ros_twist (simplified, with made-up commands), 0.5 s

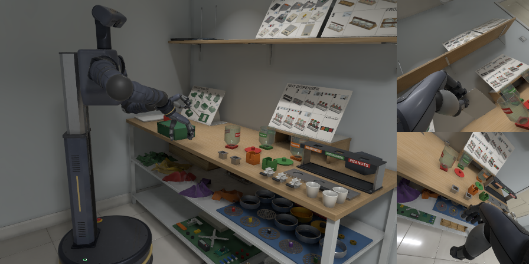R 421 -228 943, 0 0 -100, 97 26 0, 70, tips 15 5 124, 21 89 125, 4 89 125, -12 90 122, -28 92 108. L 497 141 1027, 86 8 -50, -50 -5 -87, 0, tips 15 -40 124, 22 -51 125, 4 -50 125, -12 -46 121, -27 -49 110. Base. Camera 317 -1644 1354, 13 96 -26, 99 -13 2

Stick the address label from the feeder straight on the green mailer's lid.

right_twist: {linear: {x: 0.000, y: 0.000, z: 0.000}, angular: {x: 0.00, y: 0.00, z: 0.00}}
right_gripper: {position: 0.070}
right_thumb: {thumb_x: 0.000, thumb_y: 0.000, thumb_z: 0.000}
right_index: {index_x: 0.000, index_y: 0.000, index_z: 0.000}
right_middle: {middle_x: 0.000, middle_y: 0.000, middle_z: 0.000}
right_ring: {ring_x: 0.000, ring_y: 0.000, ring_z: 0.000}
right_little: {little_x: 0.000, little_y: 0.000, little_z: 0.000}
left_twist: {linear: {x: 0.000, y: 0.000, z: 0.000}, angular: {x: 0.00, y: 0.00, z: 0.00}}
left_gripper: {position: 0.000}
left_thumb: {thumb_x: 0.000, thumb_y: 0.000, thumb_z: 0.000}
left_index: {index_x: 0.000, index_y: 0.000, index_z: 0.000}
left_middle: {middle_x: 0.000, middle_y: 0.000, middle_z: 0.000}
left_ring: {ring_x: 0.000, ring_y: 0.000, ring_z: 0.000}
left_little: {little_x: 0.000, little_y: 0.000, little_z: 0.000}
cmd_vel: {linear: {x: -0.002, y: 0.000}, angular: {z: 0.617}}
